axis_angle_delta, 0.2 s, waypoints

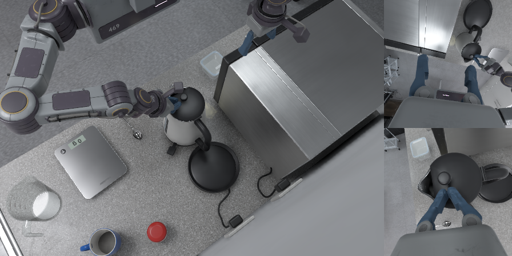R 328 -46 218, 1 65 -76, 100 3 4, 0. L 400 146 459, 0 0 -100, 0 -100 0, 72. Base. Camera 668 -270 1077, -27 24 -93, 58 81 4

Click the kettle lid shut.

right position: 0.2 -0.5 -0.2; rotation: 0.07 0.84 -0.54 1.3; gripper: 0.0
left position: -0.1 0.0 0.0
base: 0.0 0.0 0.0
